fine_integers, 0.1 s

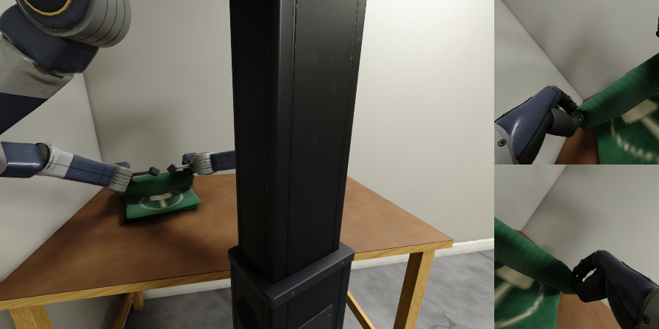R 561 -58 955, 60 -5 -80, 80 -7 60, 3, tips 14 43 122, 23 60 126, 4 61 128, -13 52 122, -27 53 109. L 577 167 956, 60 -5 -80, -80 7 -60, 0, tips 19 -45 121, 17 -62 126, 3 -57 125, -13 -51 122, -28 -54 109. Base. Camera -343 216 1275, 81 -50 -30, -53 -85 -2
56124,-5797,95504,19170,17630,5893,286,1374,4298,12218,2253,6025,12620,422,6143,12754,-1251,5161,12222,-2719,5301,10892,57718,16719,95572,-17828,19367,-6493,0,1939,-4531,12126,1702,-6200,12633,321,-5655,12530,-1278,-5113,12194,-2768,-5357,10937,0,0,0

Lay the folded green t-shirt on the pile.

54999,-5715,94139,19176,17628,5890,0,1933,6712,10993,2002,3969,11742,444,4738,12065,-1232,5162,12185,-2708,5300,10893,56674,16827,94157,-17911,19419,-6450,0,1911,-6713,10999,1944,-3931,11748,419,-4774,12090,-1277,-5191,12192,-2756,-5398,10938,1,3,0
